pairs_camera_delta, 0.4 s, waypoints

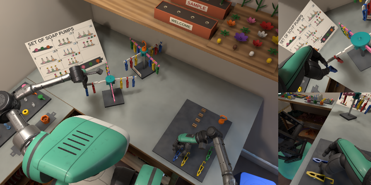R 198 307 1172, -29 83 47, -81 -47 34, 9, tips 15 29 124, 15 64 126, 7 44 74, -10 41 66, -21 39 59. L -287 -40 1227, -1 62 78, 25 76 -60, 0, tips 15 -36 124, 16 -57 126, 6 -45 62, -10 -42 56, -22 -42 51. Base. Camera 1181, 0 -58 -82

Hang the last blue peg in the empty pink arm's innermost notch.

R: position x=+0 y=+10 z=+14 rotation rx=+0.2 ry=+0.1 rz=-0.3 grip=-1 thumb thumb_x=+0 thumb_y=-1 thumb_z=+0 index index_x=+0 index_y=-1 index_z=+0 middle middle_x=+0 middle_y=-1 middle_z=+0 ring ring_x=+0 ring_y=+0 ring_z=-1 little little_x=+0 little_y=+0 little_z=+0 | L: position x=-3 y=-9 z=+9 rotation rx=+2.0 ry=+2.3 rz=-0.8 grip=-1 thumb thumb_x=+1 thumb_y=-12 thumb_z=-4 index index_x=+2 index_y=+12 index_z=-4 middle middle_x=+0 middle_y=+0 middle_z=+0 ring ring_x=-1 ring_y=+1 ring_z=+1 little little_x=+1 little_y=+1 little_z=+0 | base forward=+0 left=+0 turn_left=+0.0
